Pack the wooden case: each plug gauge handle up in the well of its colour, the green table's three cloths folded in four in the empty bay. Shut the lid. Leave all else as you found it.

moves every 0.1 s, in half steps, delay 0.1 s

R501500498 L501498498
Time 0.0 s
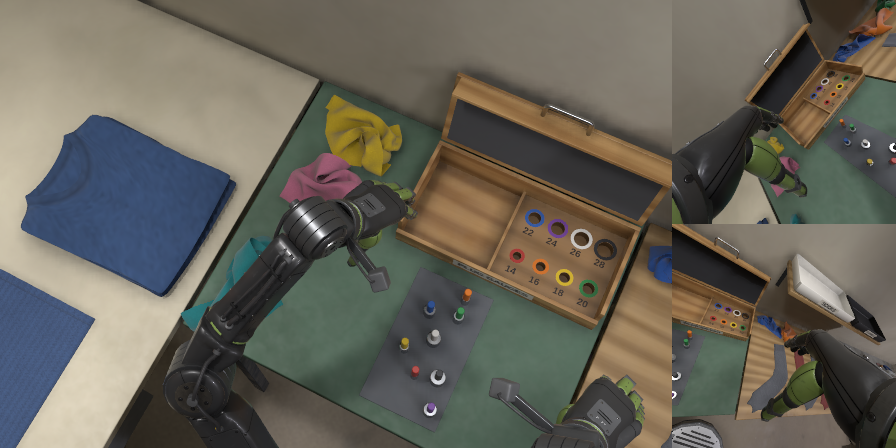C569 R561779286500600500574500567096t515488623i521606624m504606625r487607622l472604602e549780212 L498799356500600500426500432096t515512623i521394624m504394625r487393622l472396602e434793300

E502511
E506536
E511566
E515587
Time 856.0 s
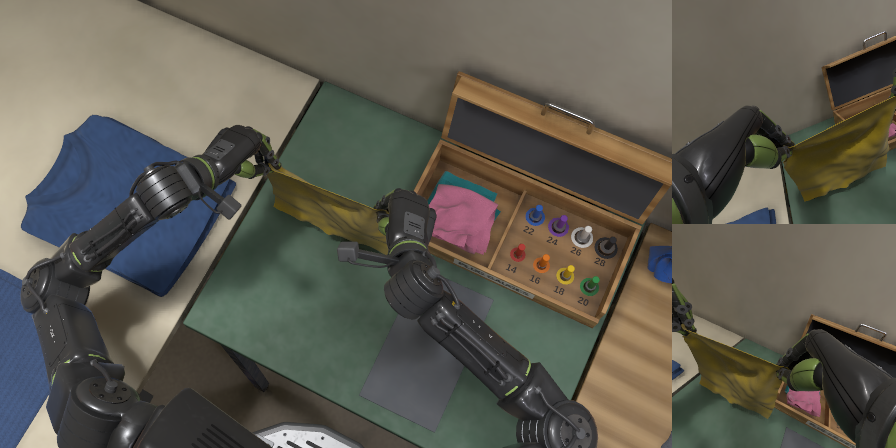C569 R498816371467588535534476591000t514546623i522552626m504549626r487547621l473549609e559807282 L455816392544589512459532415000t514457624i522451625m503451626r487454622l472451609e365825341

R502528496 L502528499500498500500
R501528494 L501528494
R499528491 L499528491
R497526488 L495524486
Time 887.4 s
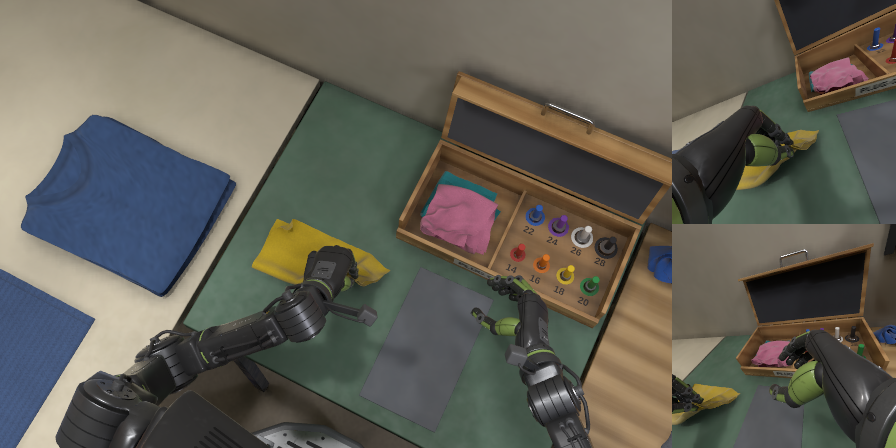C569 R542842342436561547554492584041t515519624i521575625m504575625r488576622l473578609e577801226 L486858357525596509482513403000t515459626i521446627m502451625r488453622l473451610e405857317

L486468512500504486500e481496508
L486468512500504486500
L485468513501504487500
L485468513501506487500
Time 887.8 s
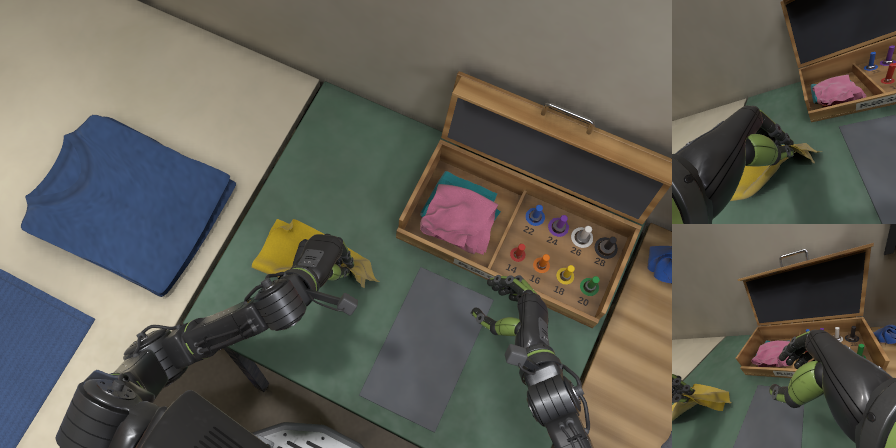C569 R542842342436561547554492584041t515519624i521575625m504575625r488576622l473578609e577801226 L484852360533594508480515403000t515459626i521446627m502451625r488453622l473451610e400856319

L483470511501506487500
L483468511501504487500
L483468511501504487500
L485468513501506487500
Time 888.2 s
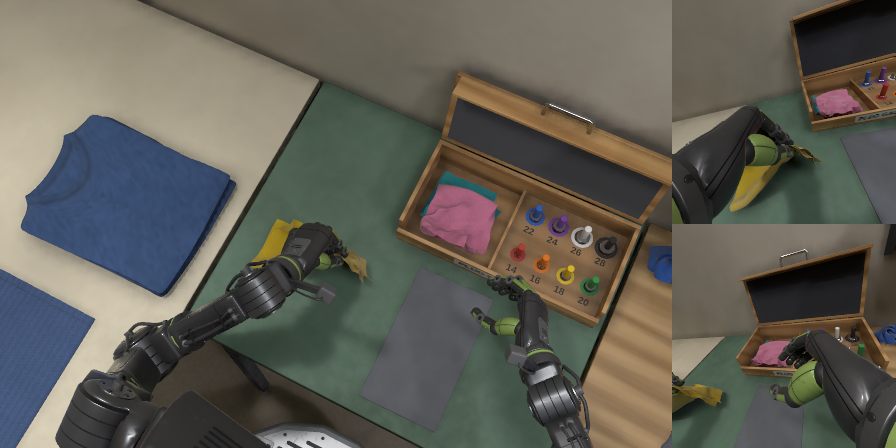C569 R542842342436561547554492584041t515519624i521575625m504575625r488576622l473578609e577801226 L481845363543590507478518404000t515459626i521446627m502451625r488453622l473451610e396855320

L483470514499506488500
L483468514499504488500
L483468511499504488500
L483468511499504488500
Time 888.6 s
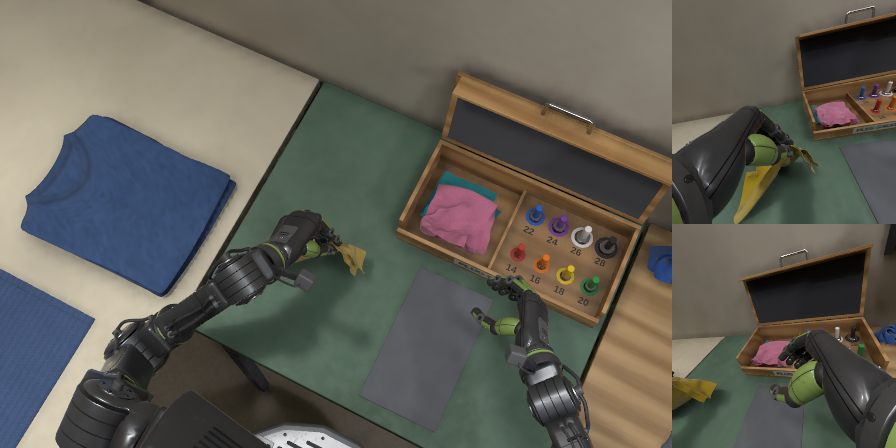C569 R542842342436561547554492584041t515519624i521575625m504575625r488576622l473578609e577801226 L479839365550586505476519405000t515459626i521446627m502451625r488453622l473451610e392854322

L485470513499504491500e481488515
L485468513499506491500e474480523
L486468512499506491500e478482520
L486468512498504489500e486488515
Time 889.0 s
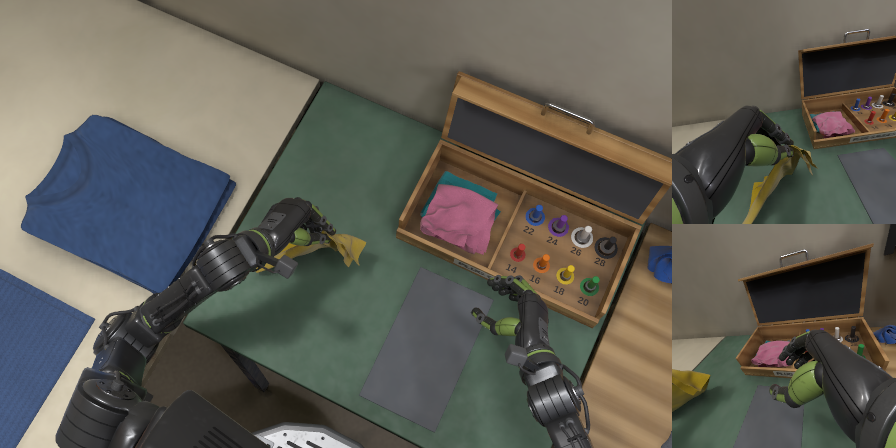C569 R542842342436561547554492584041t515519624i521575625m504575625r488576622l473578609e577801226 L476832368557582501473520406000t515458626i521446627m502451625r488453622l473451610e388851325

L485466510499504488500
L487466509500506490500
L488466511499506491500
L488468511499504491500
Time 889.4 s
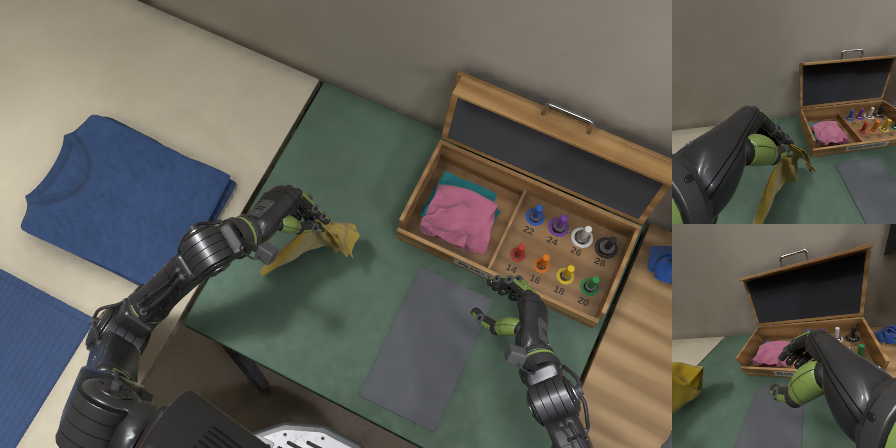C569 R542842342436561547554492584041t515519624i521575625m504575625r488576622l473578609e577801226 L474825371563578498471522407000t515458625i521445627m502452625r488453622l473451610e385848328

L488466511499504491500
L490466510497504492500
L488466508497506492500
L488468508499506491500
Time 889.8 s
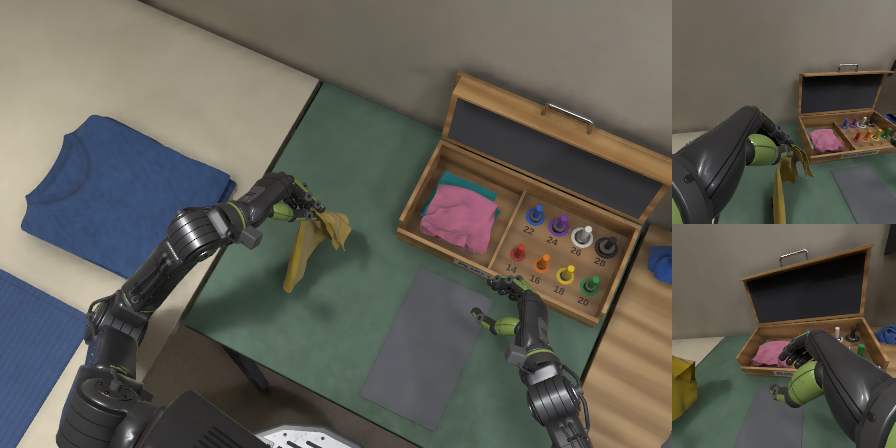C569 R542842342436561547554492584041t515519624i521575625m504575625r488576622l473578609e577801226 L472818373567574495469522407000t515458625i521445627m502452625r488453622l473451610e384846331

L488470508500504493500
L490474507498504494500
L492478506
L495486503501502497500
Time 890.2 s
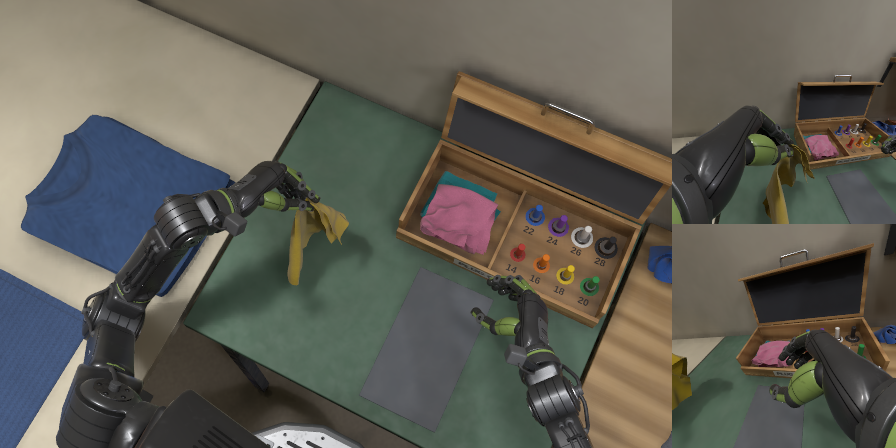C569 R542842342436561547554492584041t515519624i521575625m504575625r488576622l473578609e577801226 L470812375571570491467522408000t515458625i521445627m502452625r488453622l473451610e384844333

hold
L497496499
hold
hold
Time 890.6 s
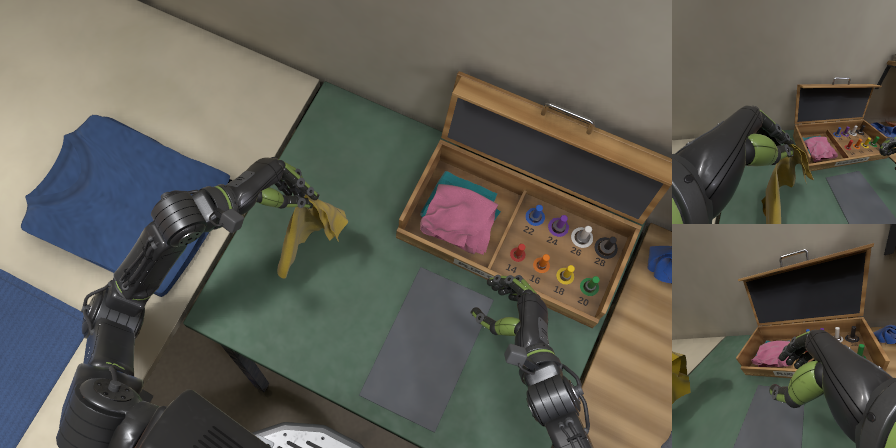C569 R542842342436561547554492584041t515519624i521575625m504575625r488576622l473578609e577801226 L470810375571570491466523409000t515458625i521445627m502452625r488453622l473451610e384843334

hold
hold
hold
hold
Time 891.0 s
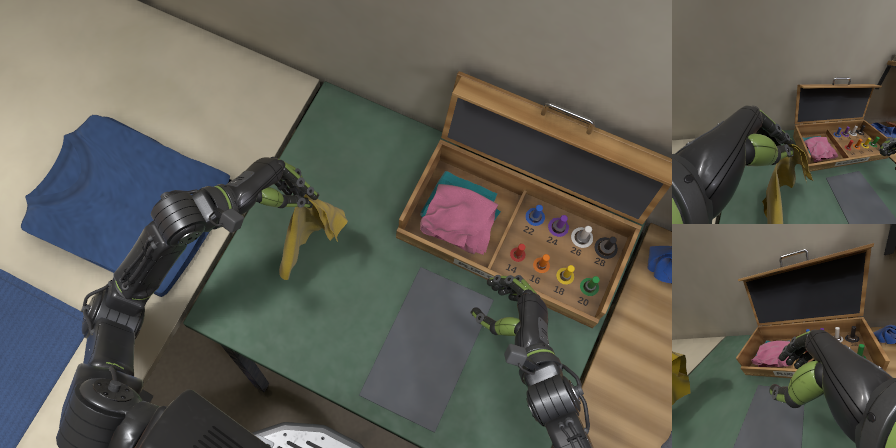C569 R542842342436561547554492584041t515519624i521575625m504575625r488576622l473578609e577801226 L470810375571570491466523409000t515458625i521445627m502452625r488453622l473451610e384843334

hold
hold
hold
hold
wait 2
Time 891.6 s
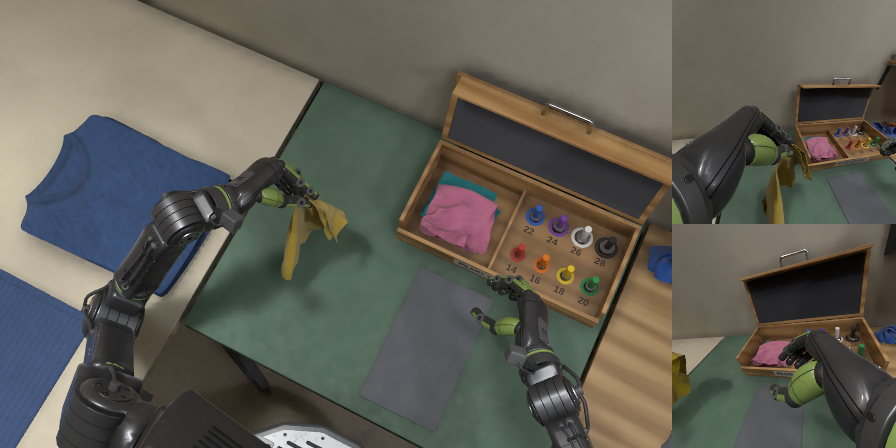C569 R542842342436561547554492584041t515519624i521575625m504575625r488576622l473578609e577801226 L470810375571570491466523409000t515458625i521445627m502452625r488453622l473451610e384843334

hold
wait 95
R490496500501502502500t500502500i500498500m500498500r500497500l500497500 L499498498500498500500
R484494501502504503500t501506499i500499500m500499500
R473494504502504503500t500502500i500498500m500498500 L498498497500496500500
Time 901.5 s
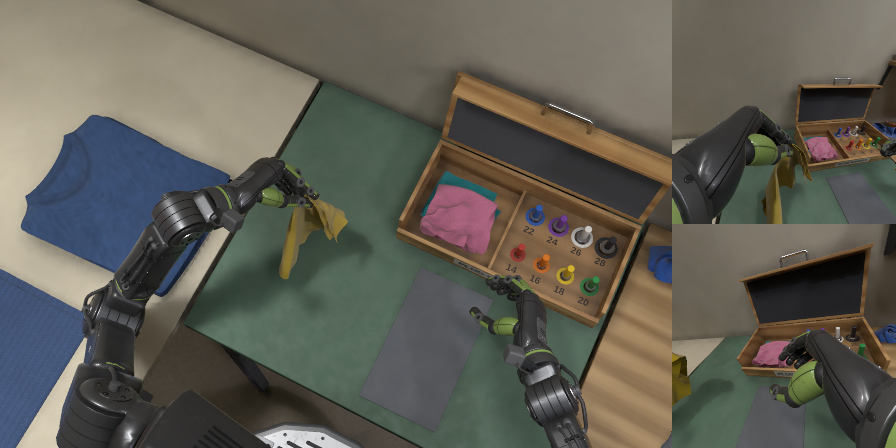C569 R541841342436560548555492583039t515520624i521574625m504574625r488575622l473576609e577801226 L470810375571570492467523408000t515458625i521445627m502452625r488453622l473451610e384843334

R466492504503506505500t500505499 L496498498499494498500
R459490504503510508500t500498500 L496498498499494498500
R454488507504510509500 L498498497500494500500
R452488508507510510500 L498498497500492500500
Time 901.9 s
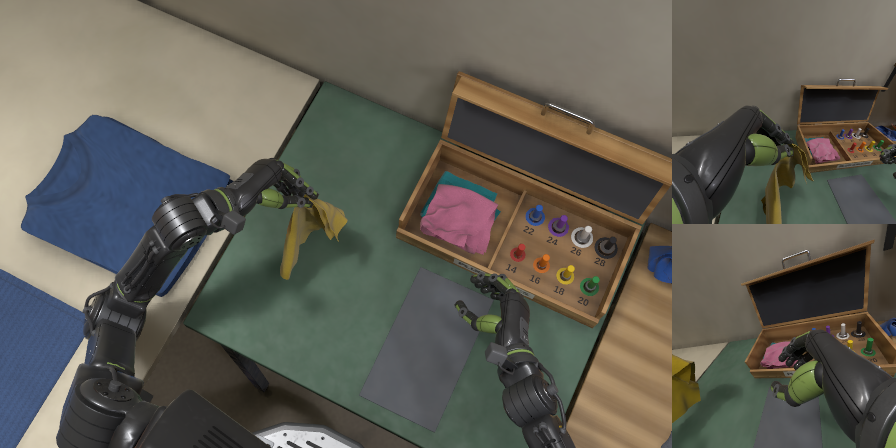C569 R534840344436556553560493580035t515523624i521573625m504573625r488573621l473575609e575808227 L470810375572570494471522407000t515458625i521445627m502452625r488453622l473451610e384843334

R454488507507510510500 L499498498500492500500
R453488506504512509500 L499500498500492500500
R454488507504512509500 L498498497500492500500
R454488507506510508500e477546523 L498498497500494500500
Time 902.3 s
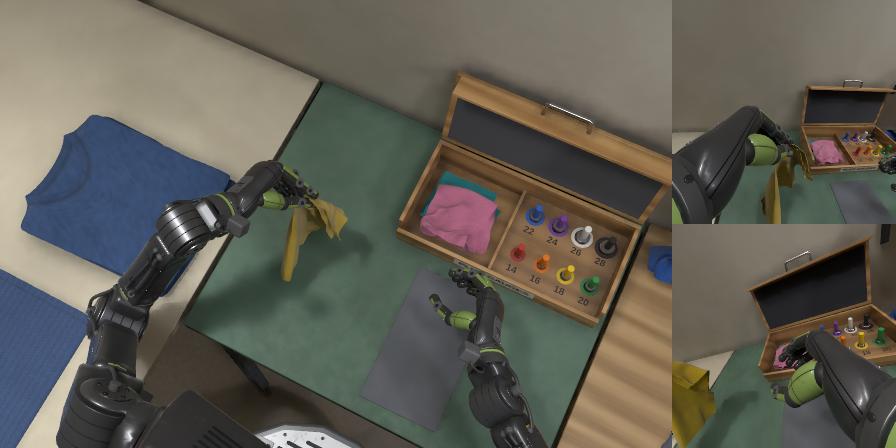C569 R524837346437549560567494574037t515521624i521572625m504573625r488573621l473575609e571819229 L470811375572569499477522405000t515458625i521445627m502452625r488453622l473451610e385844334

R452488508506510508500e475544527 L499498498500494500500
R451488507506512508500 L499498498500492500500
R452488508506512508500 L498498497500492500500
R454488510506512508500 L498498497500492500500
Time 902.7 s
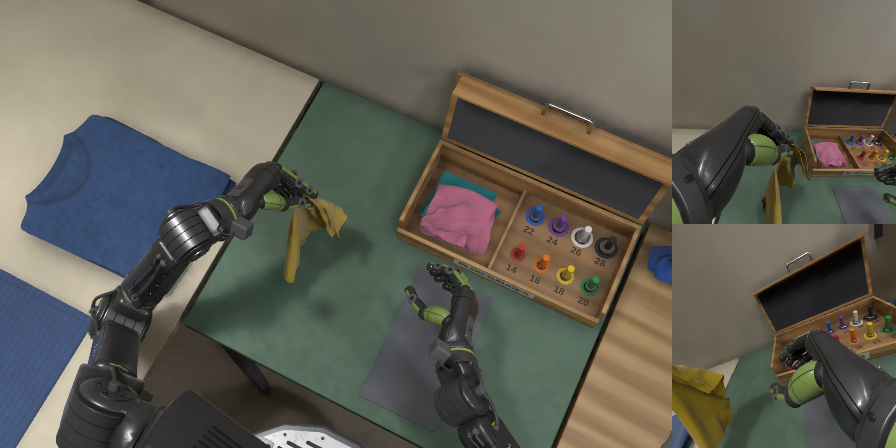C569 R516835348439543567573496569037t515521624i521572625m504573625r488573621l473575609e565830234 L470810375572569502481522404000t515458625i521445627m502452625r488453622l473451610e387845333

R454488510507512507500 L498498497500492500500
R454488510507512507500 L499498498500492500500
R454488510507512507500e449544535 L501498497500494500500
R455490512507514507500 L501496497500494500500
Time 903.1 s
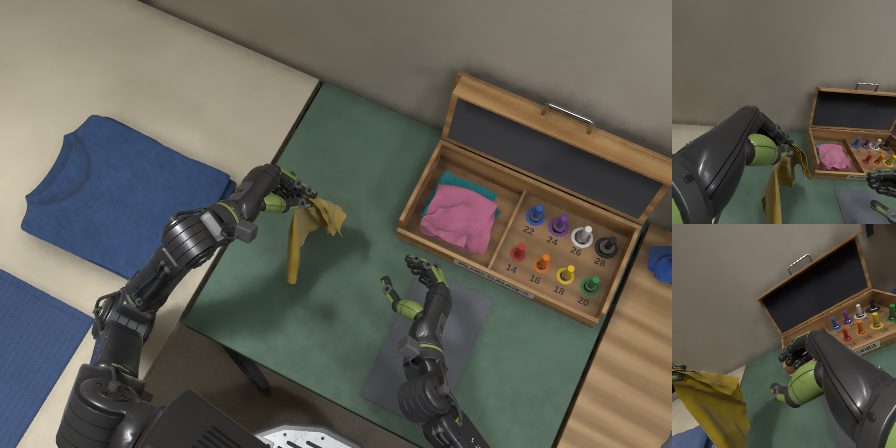C569 R505832351444536575580497560037t515521624i521572625m504573625r488573621l473575609e555841241 L469811375572569506487522403000t515458625i522445627m502452625r488453622l473451610e388845333

R455488512506514505500 L498498497501492502500
R453488513506514505500 L498498497501492502500
R455488512507512507500 L501498497500492500500
R460490508506512505500e443524527 L501498497500494500500
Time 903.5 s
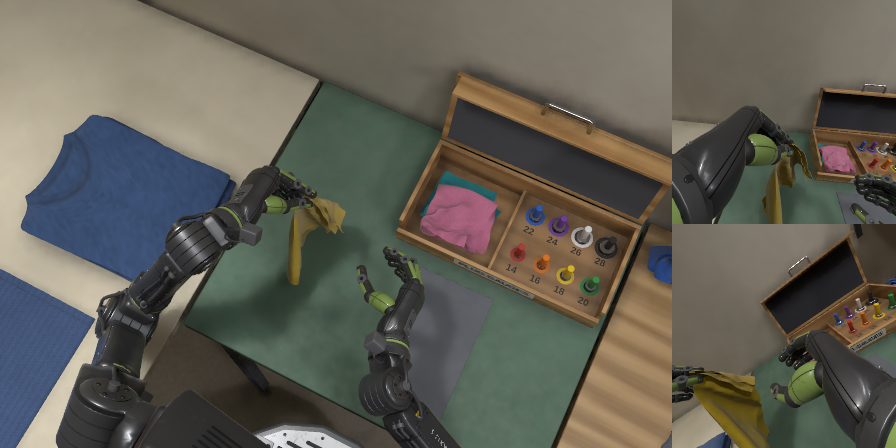C569 R495830355451529582586498552037t515521624i521572625m504573625r488573621l473575609e541851249 L469810375571570511493522403000t515458625i522445627m502452625r488453622l473451610e389845333

R466490507505510504500e452518526 L499498496500494500500
R473492506503508505500e462512519
R481494504502506503500 L501498497500498500500
hold
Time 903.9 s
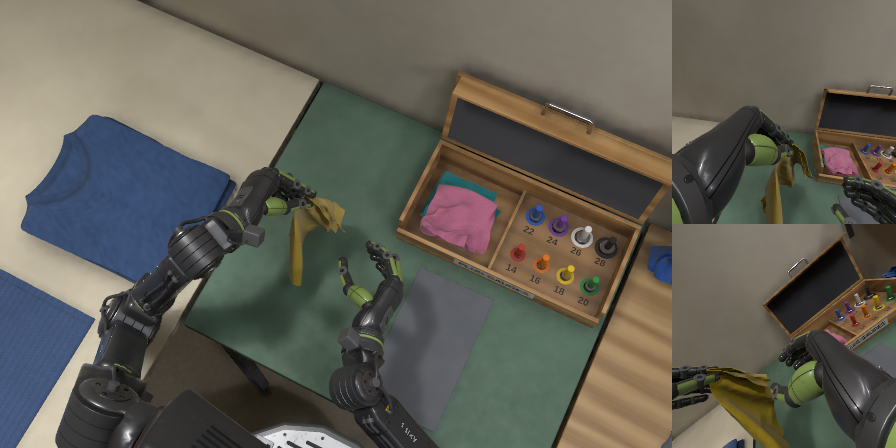C569 R489828357456525586589500546037t515521624i521572625m504573625r488573621l473575609e530855254 L469811375571570513496522403000t515458625i522445627m502452625r488453622l473451610e391846333

R499498498 L501498497
hold
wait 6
R503498498 L504498495
hold
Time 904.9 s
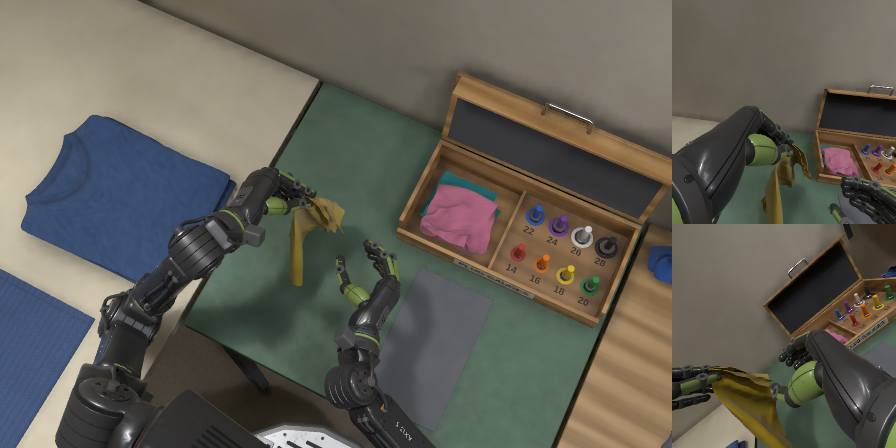C569 R488828357457525587589500545037t515521624i521572625m504573625r488573621l473575609e529855255 L469810375571570513496522402000t515458625i522445627m502452625r488453622l473451610e391846333

R502498496
hold
hold
hold
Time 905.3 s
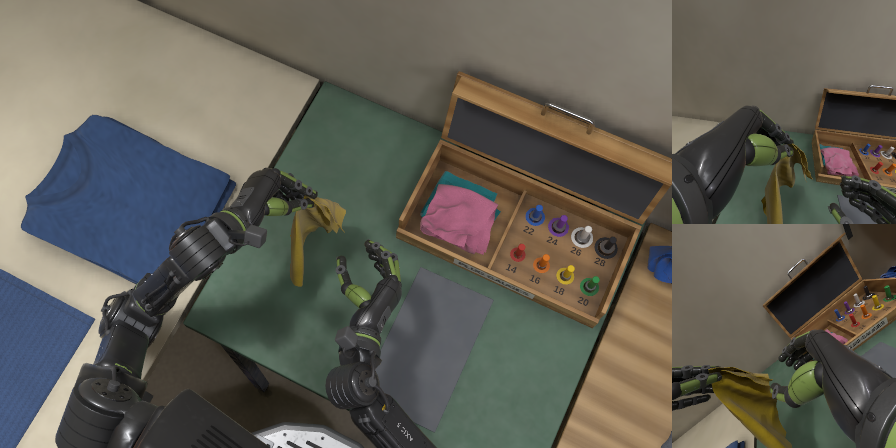C569 R488828357457525587589500545037t515521624i521572625m504573625r488573621l473575609e529855254 L470810375571570513497522402000t515458625i522445627m502452625r488453622l473451610e391846333

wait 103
R498500501501502502500t500498500i500502500m500501500r500502500l500502500
R495500503
R492502506500504500500i500501500
R490500510502506499500
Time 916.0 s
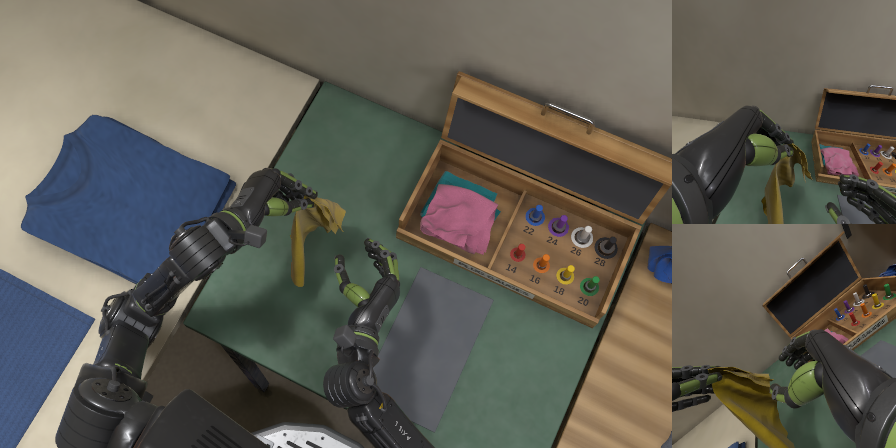C569 R488828358458524587590500544039t515520624i521574625m504574625r488575622l473576609e528856255 L470811375571570513496522402000t515458625i522445627m502452625r488453622l473451610e391846333

R487502513500508500500
R486504515500508500500
R486504515500506500500
R487504516501504502500 L501496497
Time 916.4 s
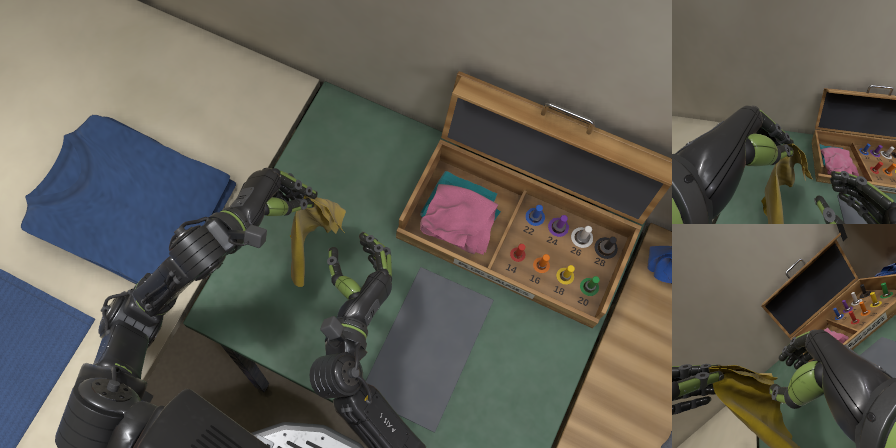C569 R485829361462524589592500539040t515519624i521574625m504574625r488575622l473577609e522857258 L470811375571570513497522402000t515458625i522445627m502452625r488453622l473451610e391846333

R490502517501504502500
R490502517500504500500
R491502518500504500500e487496521
R494504519
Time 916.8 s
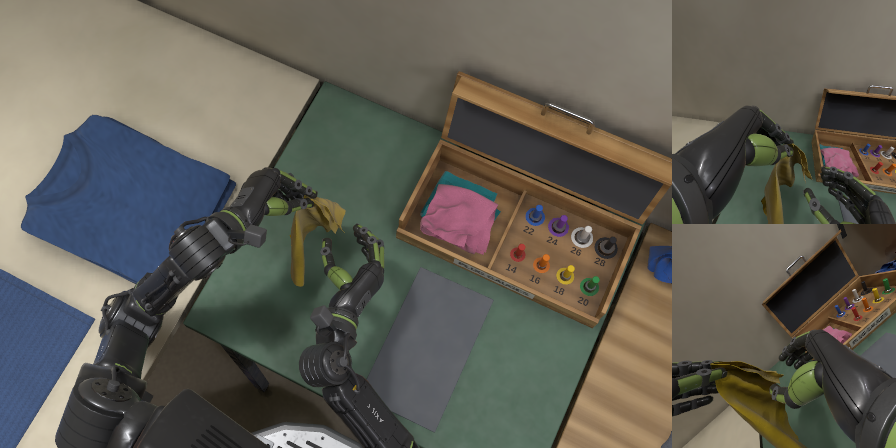C569 R483831366465524591593500536040t515519624i521574625m504574625r488575622l473577609e517857261 L470810375571570513497522402000t515458625i522445627m502452625r488453622l473451610e391846333

R494502519
R492500517
R494500516
R495502513
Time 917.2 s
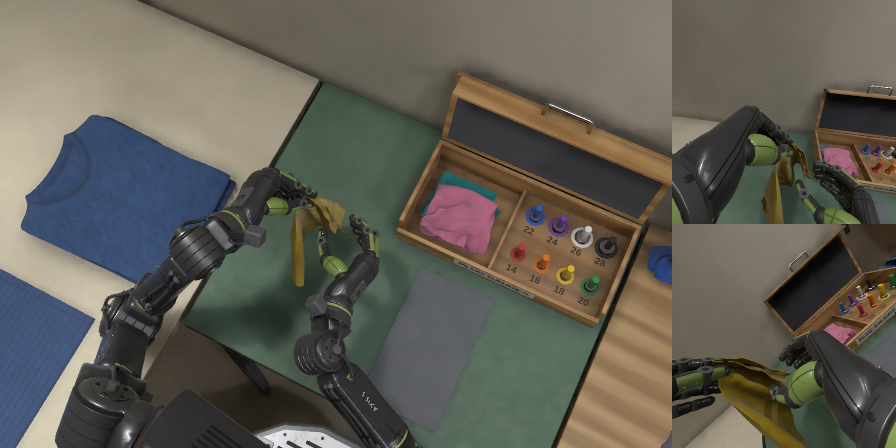C569 R481831371466524591594501535040t515519624i521574625m504574625r488575622l473577609e515856265 L470810375571570513497522402000t515458625i522445627m502452625r488453622l473451610e391846333

R497500509
R499500506
hold
hold
